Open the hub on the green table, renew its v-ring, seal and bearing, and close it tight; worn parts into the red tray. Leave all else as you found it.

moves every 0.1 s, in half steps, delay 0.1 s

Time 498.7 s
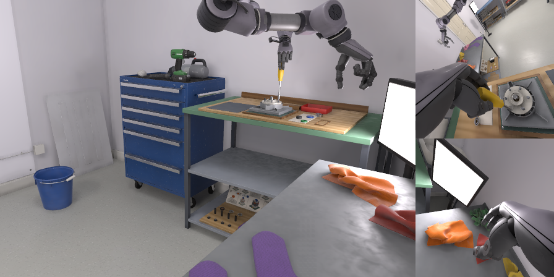C517 R614530503500600500600500499052t515513625i524580625m505580625r489540566l473538559e509480489 L604533711504600498520501598020t514473624i522437625m505438625r488457556l472460550e552462687

L498504499500408500500
L496504500500386500500
L497504497498378499500
L500504496499382497500
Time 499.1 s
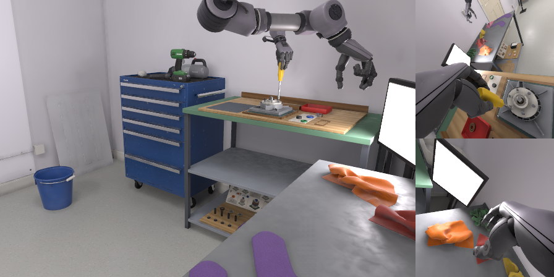C517 R614530503500600500600500499052t515513625i524580625m505580625r489540566l473538559e509480489 L604533712503600502466499594020t515473624i522437625m505438625r488457556l472460550e531471692

L498504495499382497500
L500504496500384496500
L502504496500384496500
L502504496500380496500
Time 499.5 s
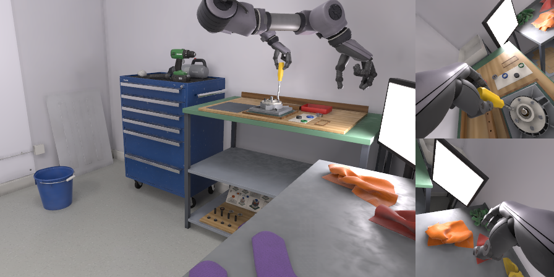C517 R614530503500600500600500499052t515513625i524580625m505580625r489540566l473538559e509480489 L604533711500600504407499535020t515473624i522437625m505438625r488457556l472460550e507477691

L502504496501376498500
L501504498503380499500
L502504501503378499500
L502504501503378499500
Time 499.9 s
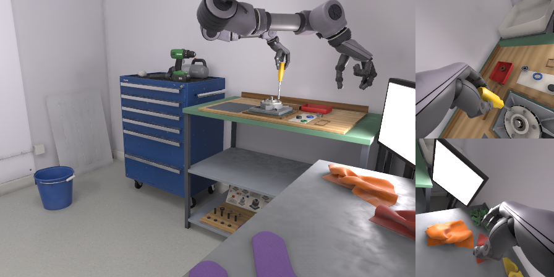C517 R614530503500600500600500499052t515513625i524580625m505580625r489540566l473538559e509480489 L604533711498600503413499451020t514473624i522437625m505438625r488457556l472460551e506487672

L502504501502376501500
L500504500504376502500
L500504500504378502500
L499504497502376501500
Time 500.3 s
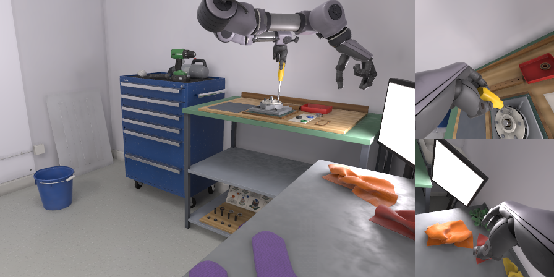C517 R614530503500600500600500499052t515513625i524580625m505580625r489540566l473538559e509480489 L604533712496600500484499401020t514472624i522437625m505438625r488457556l472460551e525488658

L498504499501378503500
L498502499501412503500
L498502499501460503500
hold
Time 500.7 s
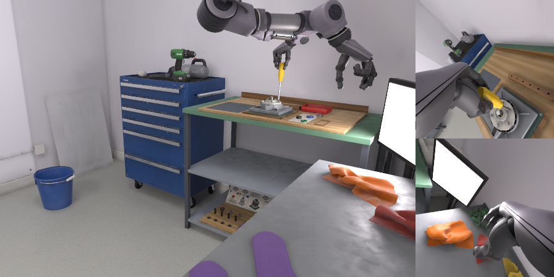C517 R614530503500600500600500499052t515513625i524580625m505580625r489540566l473538559e509480489 L604533712497600498559500419020t515473624i522437625m505437625r488457556l472460551e546480659

L498502499
hold
hold
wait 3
L500498500
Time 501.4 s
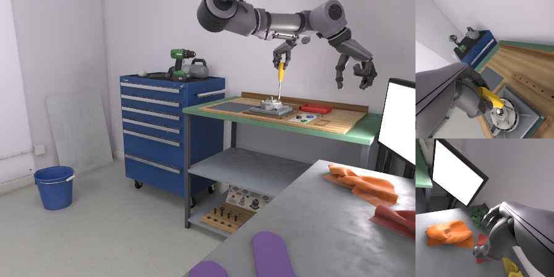C517 R614530503500600500600500499052t515513625i524580625m505580625r489540566l473538559e509480489 L604533712496600498563501422020t515473624i522437625m505437625r488457556l472460551e547479659

L500478500
L500458500500508500500
L502454501500544500500
L500464500500584500500
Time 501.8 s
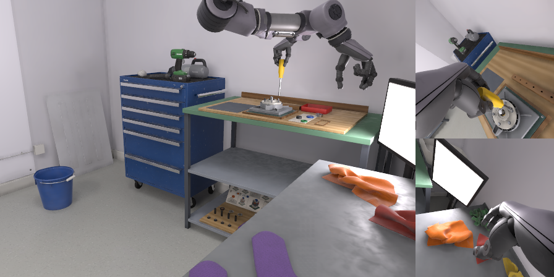C517 R614530503500600500600500499052t515513625i524580625m505580625r489540566l473538559e509480489 L604528712497600498558500418020t515473624i522437625m505437625r488457556l472460550e546480659

L499474497500602500500
L500472500500606500500
L500470500501610498500
L498470499501610498500
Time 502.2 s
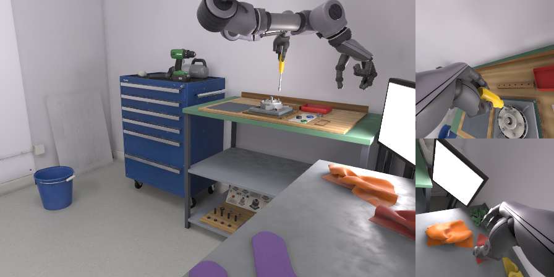C517 R614530503500600500600500499052t515513625i524580625m505580625r489540566l473538559e509480489 L604521711495600501488500401020t515473624i522437625m505437625r488457556l472460550e530487658

L497472497501608498500
L497474497499608497500
L494476495498610499500
L488476492498602499500
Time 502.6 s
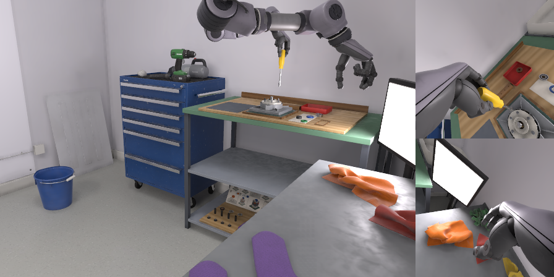C517 R614530503500600500600500499052t515513625i524580625m505580625r489540566l473538559e509480489 L603516711497600504420501440020t515473624i522437625m505438625r488457556l472460550e510487671

L468472479496572498500
L445470466495532497500
L426476451495506497500
L418482445494494499500
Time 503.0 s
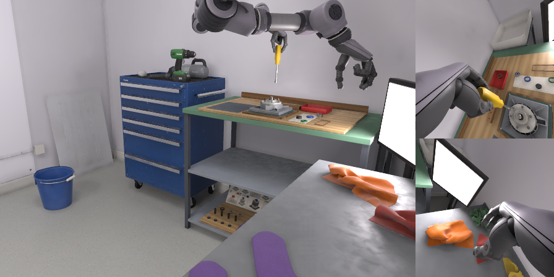C517 R614530503500600500600500499052t515513625i524580625m505580625r489540566l473538559e509480489 L595510706500600504402501478020t515473624i522437625m505438625r488457556l472460551e493477690

L412486442496488500500
L415486446496488500500
L414486443496488500500
L419486447496488500500
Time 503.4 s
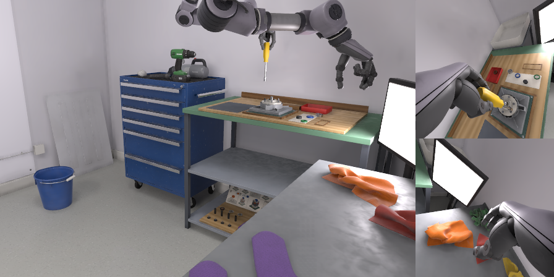C517 R614530503500600500600500499052t515513625i524580625m505580625r489540566l473538559e509480489 L577507693501600502404501471020t515473624i522437625m505438625r488457556l472460550e474469693

L450492466496492500500
L481498489497496501500
hold
L500500500499500502500
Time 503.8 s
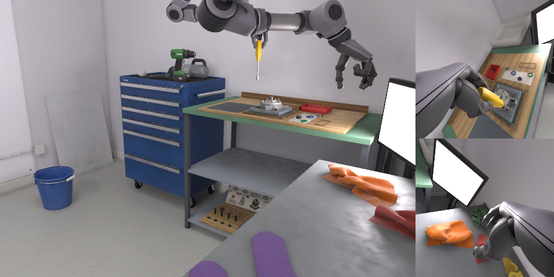C517 R614530503500600500600500499052t515513625i524580625m505580625r489540566l473538559e509480489 L568505687501600500406501466020t515473624i522437625m505438625r488457556l472460550e463464691

hold
hold
B501501504
B502502512
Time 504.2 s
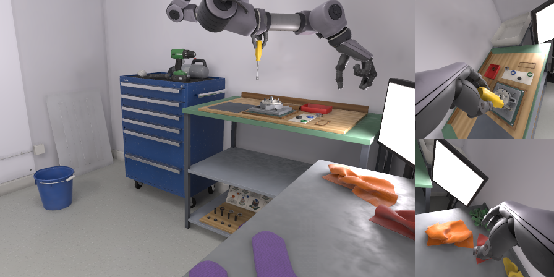C517 R614530503500600500600500499052t515513625i524580625m505580625r489540566l473538559e509480489 L568505687500600500406500466020t515473624i522437625m505438625r488457556l472460550e463464691

B503503521
B504504529
B506506537
B507507546
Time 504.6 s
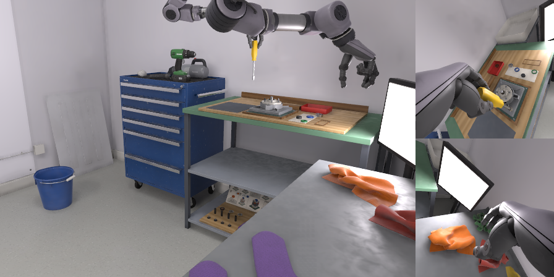C517 R621530512500600500600500506052t515513625i524580625m505580625r489540566l473538559e515480491 L562505693500600500408500460020t515473624i522437625m505438625r488457556l472460550e459464690

B508508553
B508508558
B509510565
B510511571
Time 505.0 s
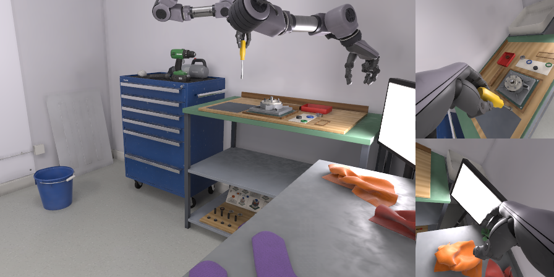C517 R634530536500600500598500522052t515513625i524580625m505580625r489540566l473538559e532480498 L546505705500600500416500446020t515473624i522437625m505438625r488457556l472460550e446464686

B511511575
B511512579
B511512580
B512513583
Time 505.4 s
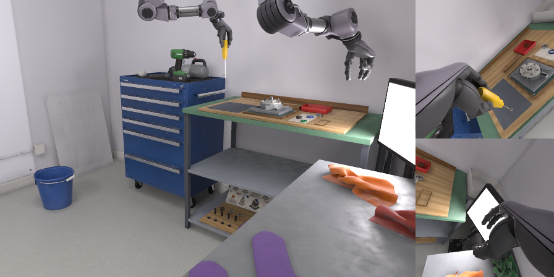C517 R645530572500600500590500543052t515513625i524580625m505580625r489540566l473538559e554480512 L522505717500600500430500428020t515473624i522437625m505438625r488457556l472460550e428463677

Lt507462483 B512513585
B512513585
B512513584
B511512581
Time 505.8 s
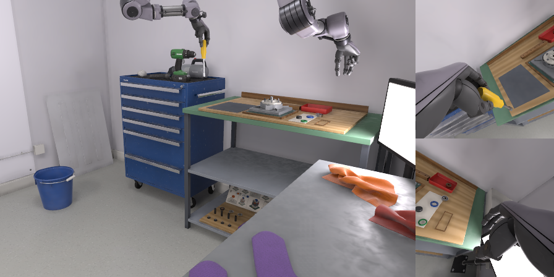C517 R647530614500600500577500564052t515513625i524580625m505580625r489540566l473538559e574480533 L492505724500600500450500413020t515473624i522437625m505438625r488457556l472460550e412463662

B511512579
B510511575
B510511572
B509510565
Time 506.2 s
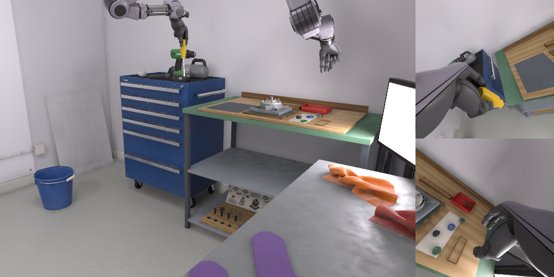C517 R641530652500600500560500580052t515513625i524580625m505580625r489540566l473538559e588480557 L464505724500600500471500404020t515473624i522437625m505438625r488457556l472460550e400463644

B509509560
B508507554
B507506545
L500500500 B506506538
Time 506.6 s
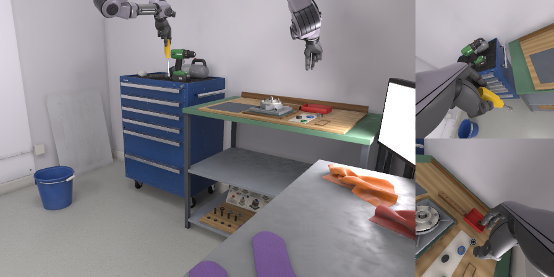C517 R630530679500600500545500589052t515513625i524580625m505580625r489540566l473538559e595480577 L444505719500600500488500401020t516473624i522437625m505438625r488457556l472460550e394463629

B505505531
B503503522
B502502513
hold
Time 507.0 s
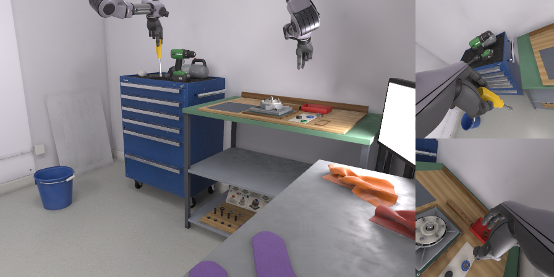C517 R623530691500600500538500593052t515513625i524580625m505580625r489540566l473538559e597480588 L434505716500600500497500400020t516473624i522437625m505438625r488457556l472460550e392464621

hold
hold
hold
hold
L500500500
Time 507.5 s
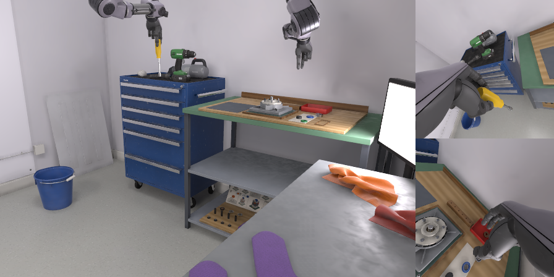C517 R623530692500600500537500593052t515513625i524580625m505580625r489540566l473538559e597480589 L434505716500600500497500400020t516473624i522437625m505438625r488457556l472460550e392464620

R500508500e500508500 L500508500e500508500
R500522500e500522500 L500522500e498520500
R500536500e500536500 L500536500e498536502
R500546500e498544502 L500546500e506548498
